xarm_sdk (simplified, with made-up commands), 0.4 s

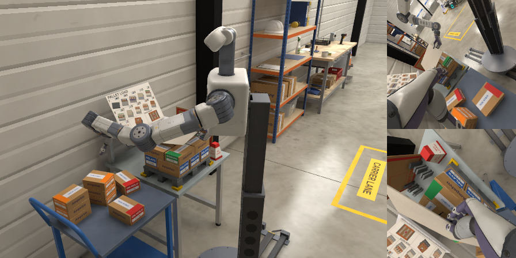R 233 -466 310, 89 -46 -5, -9 -6 -99, 0, tips 14 39 124, 23 51 125, 4 52 124, -10 43 56, -22 42 50. L 607 58 430, 10 -8 -99, 72 70 2, 96, tips 15 28 114, 21 -121 114, 4 -122 115, -13 -122 112, -28 -118 91. Base. Camera 39 1450 1202, 10 -91 -41, -99 -11 -1
right.set_servo_cartesian([232.6, -466.0, 309.9, -93.0, -5.5, -117.2])
right.set_gripper_position(0)
right.move_thumb(13.8, 39.1, 123.9)
right.move_index(22.9, 50.6, 124.9)
right.move_middle(4.0, 51.5, 124.2)
right.move_ring(-9.8, 42.8, 56.1)
right.move_little(-21.8, 41.7, 50.5)
left.set_servo_cartesian([607.1, 57.7, 429.8, 179.0, 7.1, 134.1])
left.set_gripper_position(850)
left.move_thumb(15.1, 28.1, 114.1)
left.move_index(21.0, -121.1, 114.3)
left.move_middle(3.7, -122.1, 115.1)
left.move_ring(-12.9, -122.4, 111.6)
left.move_little(-28.5, -118.3, 91.1)
base.move(0.0, 0.0, 0.0)

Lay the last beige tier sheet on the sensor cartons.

right.set_servo_cartesian([224.0, -397.1, 277.2, -87.5, 0.2, -119.0])
right.move_thumb(17.8, 71.7, 107.6)
right.move_index(18.6, 32.3, 115.1)
right.move_middle(5.2, 37.6, 116.0)
right.move_ring(-9.9, 43.0, 56.1)
right.move_little(-21.4, 41.7, 50.4)
left.set_servo_cartesian([606.8, 58.0, 429.9, 179.0, 7.1, 134.1])
left.move_thumb(14.7, 27.3, 114.4)
left.move_index(20.9, -120.8, 114.1)
left.move_middle(3.8, -122.5, 115.4)
left.move_ring(-12.9, -122.0, 112.1)
left.move_little(-28.2, -118.6, 91.1)
base.move(0.0, 0.1, 0.0)
